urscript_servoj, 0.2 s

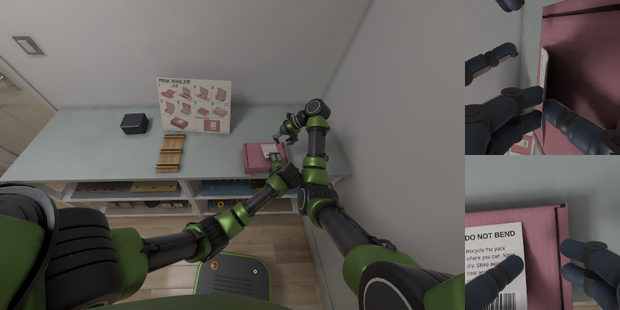R joints 3 36 76 44 -108 90, 686 -179 926, 14 4 -99, 17 -99 -1, 31, tips 0 -25 146, 12 23 147, -12 24 147. L joints -48 21 85 -25 -88 54, 604 -128 903, 92 15 -35, -35 -5 -94, 0, tips 0 7 144, 12 -6 146, -12 -5 146. Torso joints 590. Base. Head 7 54. Camera 107 7 1586, 58 7 -81, 12 -99 0
servoj([0.0594, 0.6352, 1.3245, 0.7706, -1.8929, 1.5726]) # right
rq_move(191) # right
set_thumb([0.000, -0.025, 0.146]) # right
set_index([0.012, 0.023, 0.147]) # right
set_middle([-0.012, 0.024, 0.147]) # right
servoj([-0.8398, 0.3610, 1.4762, -0.4301, -1.5444, 0.9452]) # left
rq_move(255) # left
set_thumb([0.000, 0.007, 0.144]) # left
set_index([0.012, -0.006, 0.146]) # left
set_middle([-0.012, -0.005, 0.146]) # left
set_torso([0.590])
set_base([0.000, 0.000, 0.0000])
set_head([0.1207, 0.9481])

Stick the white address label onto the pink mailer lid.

servoj([0.0766, 0.6589, 1.2670, 0.8553, -1.8962, 1.5822]) # right
rq_move(192) # right
set_index([0.012, 0.024, 0.147]) # right
servoj([-0.8286, 0.3706, 1.4735, -0.3911, -1.5660, 0.9348]) # left
set_thumb([0.000, -0.001, 0.140]) # left
set_index([0.012, 0.002, 0.142]) # left
set_middle([-0.012, 0.007, 0.140]) # left
set_base([0.000, 0.000, 0.0002])
set_head([0.1181, 0.9484])
